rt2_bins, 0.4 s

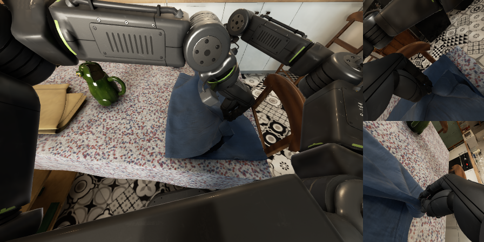R 620 -220 66, 19 -8 -98, 41 91 1, 0, tips 13 51 97, 19 49 106, 4 38 101, -10 40 102, -24 41 92. L 295 -184 114, 0 1 -100, 21 98 1, 0, tips 12 -31 103, 18 -41 105, 3 -39 105, -11 -38 102, -23 -40 92. Base. Head -11 54. Camera 125 -16 376, 57 -11 -82, -20 -98 0

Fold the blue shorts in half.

0 120 103 113 128 128 132 255 128 128 128 128 128 128 128 128 128 128 128 128 128 128 128 117 88 101 128 128 128 255 128 128 128 128 128 128 128 128 128 128 128 128 128 128 128 128 128 128 128 128
